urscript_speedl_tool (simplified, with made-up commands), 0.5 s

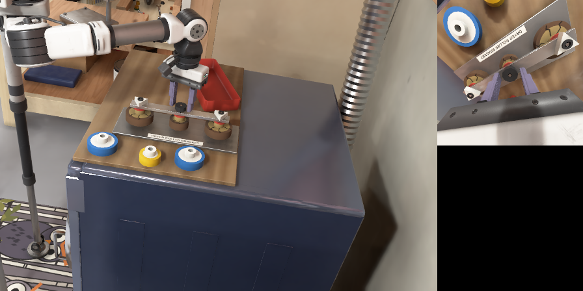R -2 671 1084, 0 100 0, -92 0 39, 42. Base. Camera 773, 9 59 80, 99 -15 0

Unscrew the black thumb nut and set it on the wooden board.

speedl(in_tool([-0.001, 0.000, 0.007, 0.00, 0.00, 0.00]), a=5)
rq_move(251)
set_base([0.000, 0.000, 0.000])
